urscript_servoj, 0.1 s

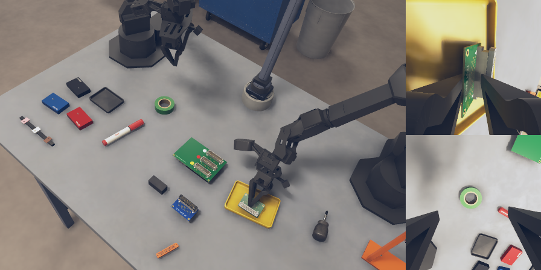R joints 63 -7 98 0 88 132, 210 -180 228, 2 3 -100, 93 36 3, 66. L joints 63 15 124 114 -40 -154, 347 176 23, 66 0 -75, 75 2 66, 14. Camera 780 241 811, -54 -29 -79, -57 82 9
servoj([1.0972, -0.1296, 1.7070, -0.0033, 1.5321, 2.2996]) # right
rq_move(1) # right
servoj([1.0931, 0.2601, 2.1655, 1.9934, -0.7005, -2.6891]) # left
rq_move(199) # left

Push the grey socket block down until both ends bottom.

rq_move(2) # right
servoj([1.1103, 0.2467, 2.1727, 2.0010, -0.7116, -2.6841]) # left
